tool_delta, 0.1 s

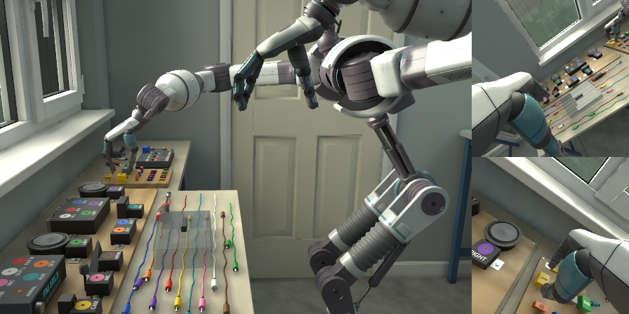R -390 412 1485, 0 100 -1, -100 0 -4, 21, tips 21 29 153, 22 87 154, 9 54 93. L 85 117 921, 0 100 0, 100 0 -1, 119, tips 22 14 152, 30 -130 154, 6 -130 154. Base. Camera 487, 0 25 97, 100 0 0

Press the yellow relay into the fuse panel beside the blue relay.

R500501512500500499499t500500499i500499500m500500500 L500500500 B500500500
